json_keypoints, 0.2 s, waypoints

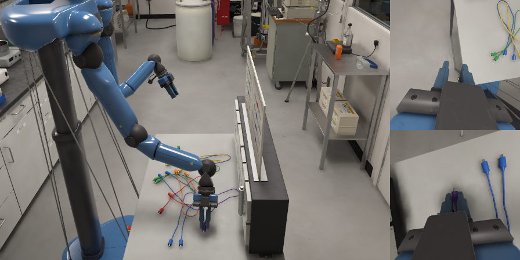R 481 -522 40, -12 -56 -82, -98 21 0, 14. L 413 353 222, 45 -21 -87, -43 -90 0, 28. Base. Camera 365 -1627 1094, 7 87 -49, 100 -9 -3
{"right": {"points": [495.2, -454.6, 138.0, 496.9, -525.1, 39.5, 464.2, -517.9, 39.5]}, "left": {"points": [359.1, 379.1, 326.2, 402.9, 331.7, 222.2, 423.4, 375.1, 222.1]}, "base": [0.0, 0.0, 0.000]}

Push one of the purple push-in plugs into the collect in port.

{"right": {"points": [485.9, -463.9, 171.4, 488.5, -522.5, 66.2, 468.1, -521.6, 67.2]}, "left": {"points": [358.6, 379.1, 326.3, 402.5, 331.7, 222.4, 423.0, 375.1, 222.3]}}
